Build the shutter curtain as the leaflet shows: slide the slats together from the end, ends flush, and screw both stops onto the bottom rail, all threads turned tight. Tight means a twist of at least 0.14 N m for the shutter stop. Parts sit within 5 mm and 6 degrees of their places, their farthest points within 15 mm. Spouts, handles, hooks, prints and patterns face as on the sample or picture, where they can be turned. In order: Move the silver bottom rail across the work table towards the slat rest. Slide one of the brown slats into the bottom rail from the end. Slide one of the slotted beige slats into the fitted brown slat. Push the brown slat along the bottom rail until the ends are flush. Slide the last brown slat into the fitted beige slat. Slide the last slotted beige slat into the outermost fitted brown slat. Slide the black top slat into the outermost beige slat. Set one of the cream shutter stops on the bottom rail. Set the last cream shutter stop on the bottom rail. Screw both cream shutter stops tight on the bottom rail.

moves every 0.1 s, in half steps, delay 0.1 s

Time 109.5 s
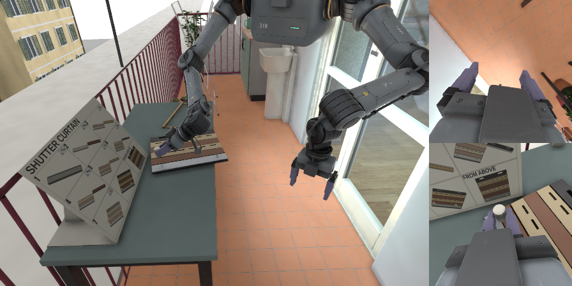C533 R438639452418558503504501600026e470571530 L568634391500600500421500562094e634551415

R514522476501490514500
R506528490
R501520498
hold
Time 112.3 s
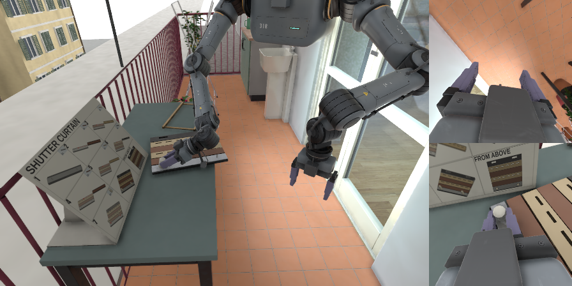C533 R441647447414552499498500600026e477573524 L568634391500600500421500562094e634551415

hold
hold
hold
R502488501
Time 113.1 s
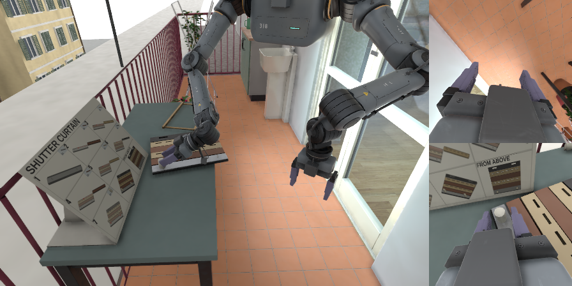C533 R442639449415553499498500600046e469570530 L568634391500600500421500562094e634551415

R469482588501510487500
R461502607502512485500
R460504608502510485500
R457504602502510485500
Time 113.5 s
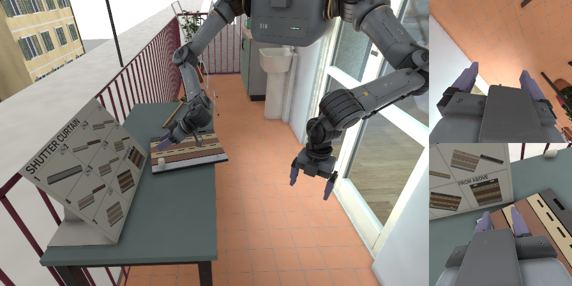C533 R435635468421561505505499600046e460571551 L568634392500600500421500562094e634551415

R451504596500512484500
R444504592500512484500
R437502588502510485500
R428500579502510485500
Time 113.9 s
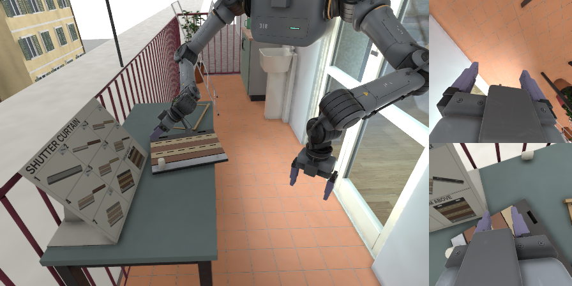C533 R424636489430571511513498599046e463575572 L568634391500600500421500562094e634551415

R420500572499510486500
R413498566498510487500
R407498560498510487500
R403496554499510486500
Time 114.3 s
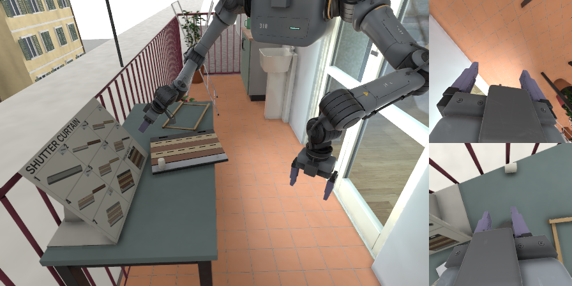C533 R406636505440578515520496598046e473582579 L568634392500600500421500562094e634551415

R404496549499510486500
R405496547500508488500
R407496547499508490500
R429510536498506492500
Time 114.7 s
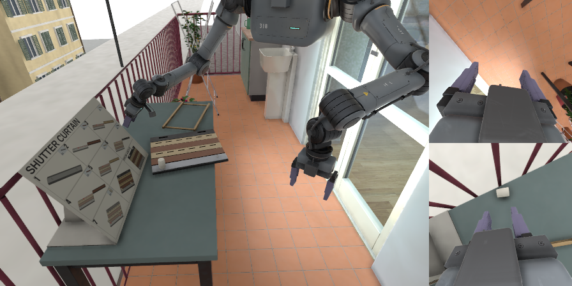C533 R385636517449584519526494596046e474583571 L568634391500600500421500562094e634551415

R455530518498504495500e481488476
R480540507499502497500
R492534502
R500524500
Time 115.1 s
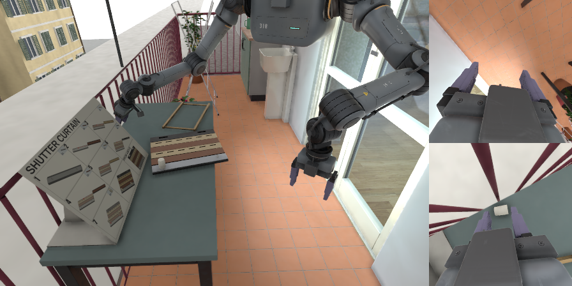C533 R376642521453586519528494596046e471582566 L568634391500600500421500562094e634551415

R501508498500500500500
hold
hold
R500500500
